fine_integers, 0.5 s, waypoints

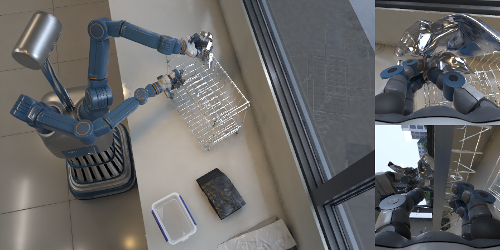R 15 583 312, -35 94 0, 0 0 -100, 42, tips 0 -33 115, 16 32 117, -15 32 117. L -64 698 412, -20 78 -59, 97 25 -1, 0, tips 0 -6 109, 13 -29 115, -16 -29 116. Camera 932 378 1870, -38 11 -92, 21 98 3
1465,58316,31220,-15543,-2794,2827,4243,0,-3315,11546,1553,3159,11742,-1532,3216,11735,-6355,69830,41169,-14116,-18102,-7138,0,0,-633,10855,1342,-2851,11491,-1588,-2863,11572

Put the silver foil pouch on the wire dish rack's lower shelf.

1400,58245,31303,-15540,-2791,2836,3348,0,-2915,11546,1490,2674,11747,-1532,2716,11735,-6326,69823,41144,-14140,-18116,-7120,5,0,-1331,10188,1533,-2084,11259,-1560,-2022,11296
